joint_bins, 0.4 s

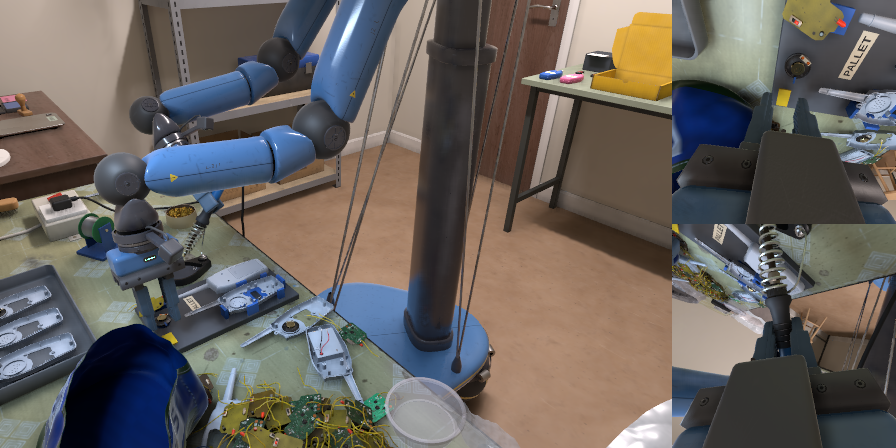R joints -32 33 51 48 -95 36, 425 192 127, -51 56 -65, -24 -82 -51, 18. L joints 23 18 75 -10 -95 -83, 491 434 57, -9 16 -98, -86 -51 0, 27. Torso joints 663. Base. Camera 301 1057 552, -12 -87 -49, -99 14 0

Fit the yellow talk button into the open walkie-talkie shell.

128 127 130 127 125 125 137 128 128 128 128 128 128 74 128 128 128 128
